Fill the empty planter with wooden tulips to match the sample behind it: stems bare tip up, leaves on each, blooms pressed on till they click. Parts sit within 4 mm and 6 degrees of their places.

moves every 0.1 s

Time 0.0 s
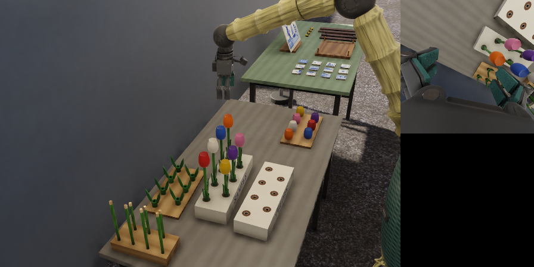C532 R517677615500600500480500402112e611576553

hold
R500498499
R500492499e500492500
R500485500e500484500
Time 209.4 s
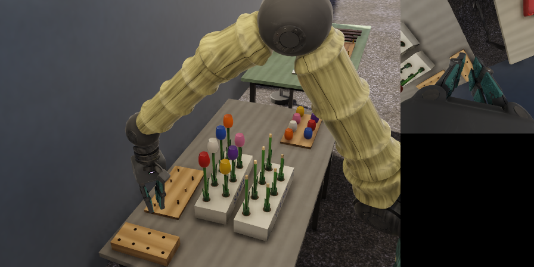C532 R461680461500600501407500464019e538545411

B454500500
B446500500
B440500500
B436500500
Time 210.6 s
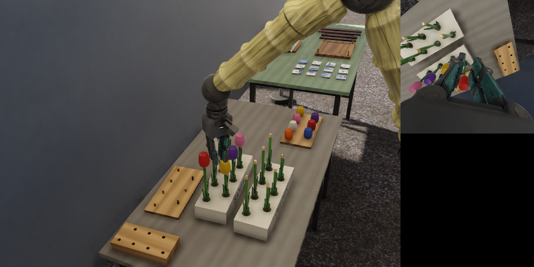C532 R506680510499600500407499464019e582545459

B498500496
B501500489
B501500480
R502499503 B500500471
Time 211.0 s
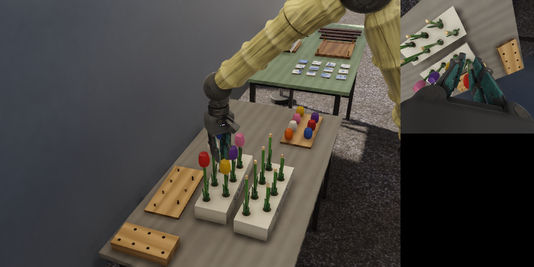C532 R507680514500600501406500466019e583545462

B500500463
B500500456
B501500449
R501500501 B501500443
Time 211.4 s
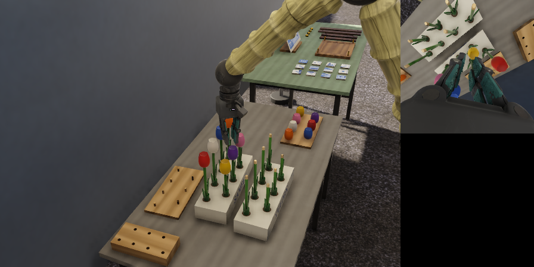C532 R516680537500600500403500477019e586545478

B500500436
B500500431
R502499500500501500500 B500500427
R501499500 B500500423
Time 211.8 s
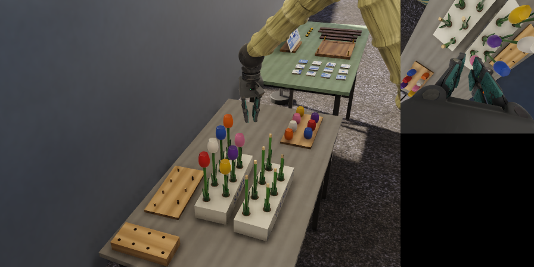C532 R541680576500600500400500500019e594545501

B500500420
B500500418
B500500418
R501499499 B500500418
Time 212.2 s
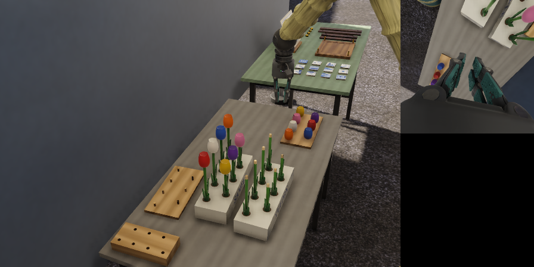C532 R577680611500600500403500525019e610545525

B500500418
B500500420
B500500423
B500500427
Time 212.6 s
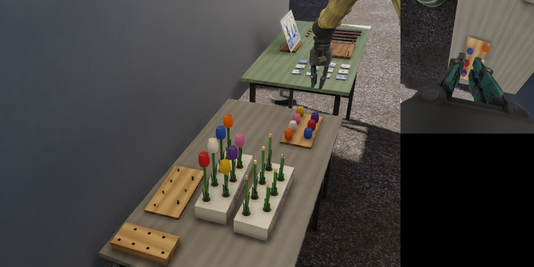C532 R619680636500600500412500547019e631545545

B500500431
B500500436
R499499499 B500500442
B499500449
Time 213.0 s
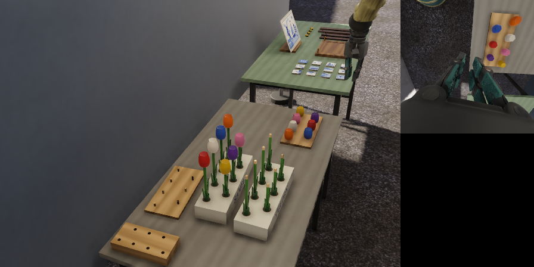C532 R657680648500600500423500564019e651545556

B499500456
R499499499 B500500464
B501500471
R498500499 B500500480
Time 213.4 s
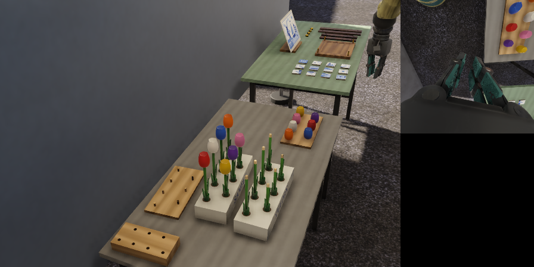C532 R680680652500600500431500572019e663545561

R498500499500499500500 B500500489
hold
hold
hold
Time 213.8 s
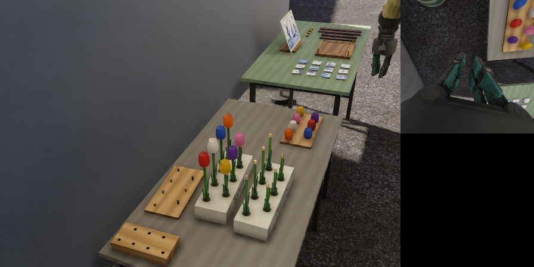C532 R684680652500600500432500573019e666545562

hold
hold
R497501501
R492503503
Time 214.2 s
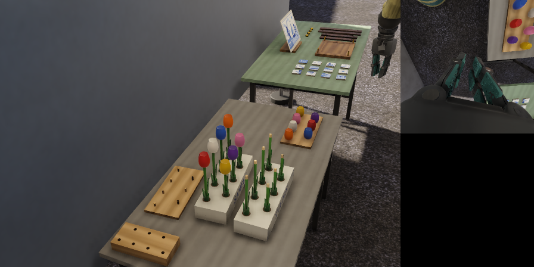C532 R683680652500600500431500573019e665545562

R483507509
R475511515
R466515519
R460517522
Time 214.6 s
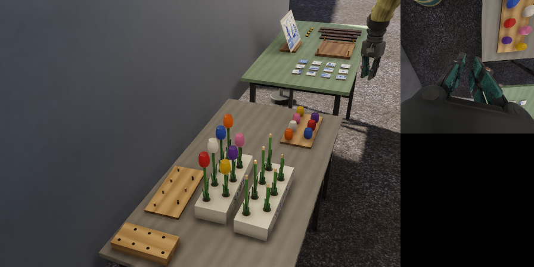C532 R673685658500600500431500573019e659550567

R458518523
R458519523
R458519522
R459519523500500501537
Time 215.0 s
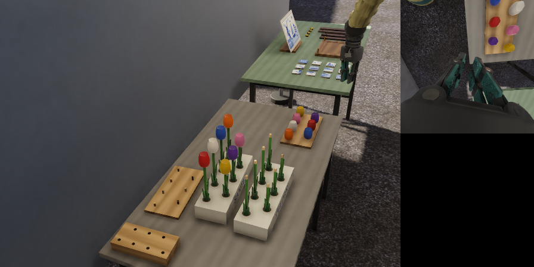C532 R655693669501600500431501573019e649560575

R459520523
R459522522
R460524522
R461524522
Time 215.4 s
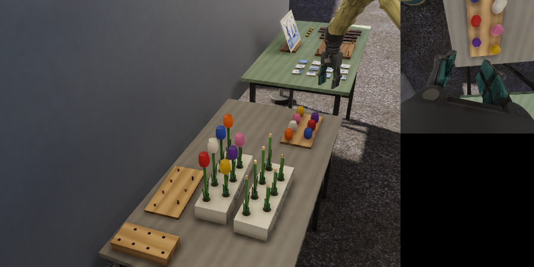C532 R637703679500600499431501573056e640572583

R462526521
R464527519
R468528517
R473528515
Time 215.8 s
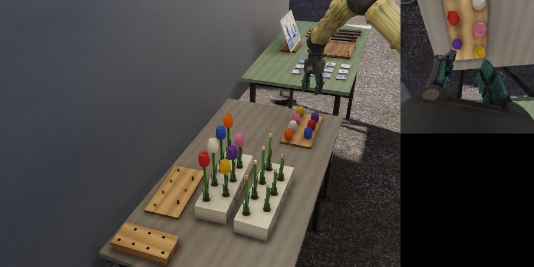C532 R622715687500600499431501573056e632587591

R478529512e486531512
R483529510
R489528506501500500500
R495525503
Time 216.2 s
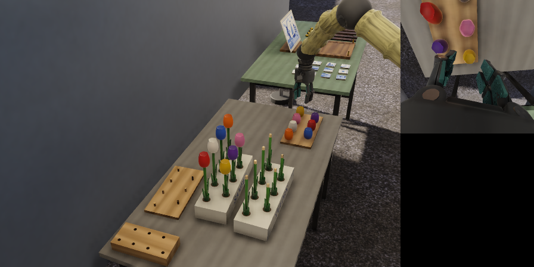C532 R614728692501600499431501573056e627600596

R499518500
R500511499
R500505499
hold
